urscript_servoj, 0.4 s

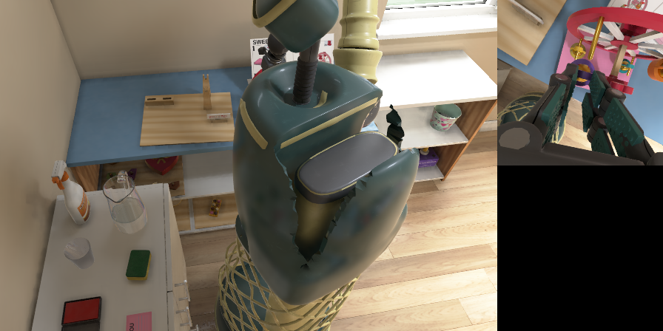R joints 150 21 1 138 -108 -19 103, 549 -294 273, 26 -5 -97, -18 -98 0, 18. Torso joints 750. Base. Camera -452 505 1230, 53 -38 -76, -56 -83 3
servoj([2.6151, 0.3712, 0.0161, 2.4143, -1.8779, -0.3324, 1.8048])
rq_move(215)
set_torso([0.750])
set_base([0.000, 0.000, 0.0000])

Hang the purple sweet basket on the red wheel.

servoj([2.6129, 0.3634, 0.0175, 2.4030, -1.8582, -0.3280, 1.7886])
rq_move(255)
set_base([0.000, 0.000, 0.0003])
